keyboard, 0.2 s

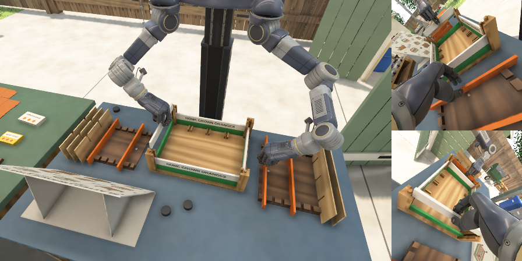R -128 608 616, 4 100 -8, 97 -6 -24, 3, tips 15 39 124, 23 57 125, 7 57 125, -10 43 56, -22 42 51. L 288 683 480, -6 100 2, 97 7 -24, 14, tips 15 -32 125, 23 -61 125, 6 -61 125, -10 -40 66, -22 -39 59. Base. Camera 749, 1 73 69, 100 -1 0

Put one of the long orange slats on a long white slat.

R> f8 i2 x3 L> x1
